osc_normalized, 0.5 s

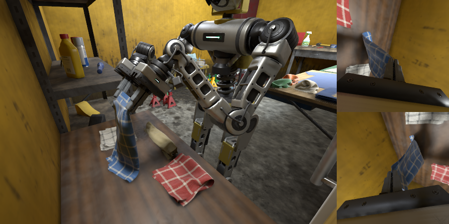R 519 -24 1065, 71 35 -61, -69 14 -71, 3. L 515 97 1066, 73 2 -68, 68 2 73, 3. Base. Camera 639 518 1269, -45 -76 -46, -85 52 -2

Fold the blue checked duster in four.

[-0.248, -0.002, -0.080, -0.008, 0.116, 0.026, 1.00, -0.245, -0.011, -0.087, -0.003, 0.120, 0.013, 0.98, 0.000, 0.000, 0.000]
